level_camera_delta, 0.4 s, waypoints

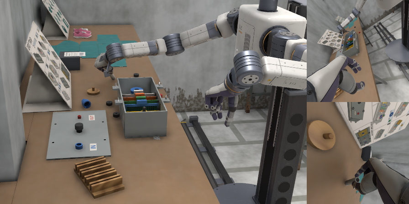R -211 689 1932, 25 71 66, -94 1 35, 7, tips 15 29 124, 16 57 126, 6 45 62, -10 43 56, -22 42 51. L 221 532 1100, -1 100 0, 43 0 -90, 35, tips 15 -22 125, 24 -71 125, 6 -72 126, -10 -40 66, -21 -39 59. Base. Camera 752, 1 40 92, 100 -3 0

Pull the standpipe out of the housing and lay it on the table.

R496518487500500500493t501509498i501491497m500500501r499500499l500500500 L500500500500500500501t500500500i500499500m500500500r500500500l500500500 B500500500
